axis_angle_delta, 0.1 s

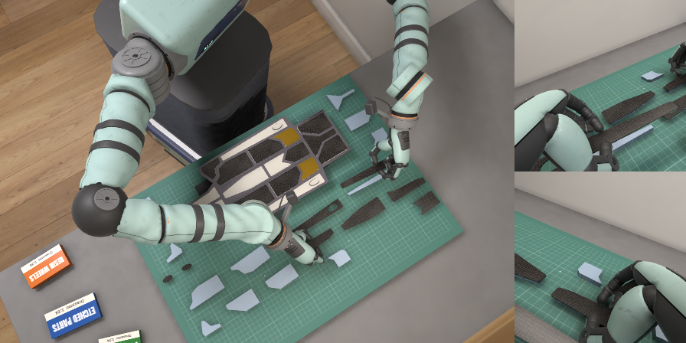R 617 -254 19, 17 47 -87, 95 -32 2, 9, tips 15 23 91, 15 51 92, 5 37 59. L 625 -38 65, -18 -47 -86, -92 38 -2, 7, tips 14 -25 90, 15 -51 92, 5 -37 54. Base. Camera 584 -419 1016, -17 21 -96, 78 62 0

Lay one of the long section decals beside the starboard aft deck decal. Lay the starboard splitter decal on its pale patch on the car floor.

right position: 0.0 0.0 0.1; gripper: 0.0; thumb: 0.0 0.3 -0.2; index: 0.1 -0.4 -0.2; middle: 0.0 0.0 -0.2
left position: -0.1 0.0 0.1; gripper: 0.0; thumb: 0.0 -0.2 -0.2; index: 0.1 0.5 -0.2; middle: 0.0 0.0 0.0
base: 0.0 0.0 0.0
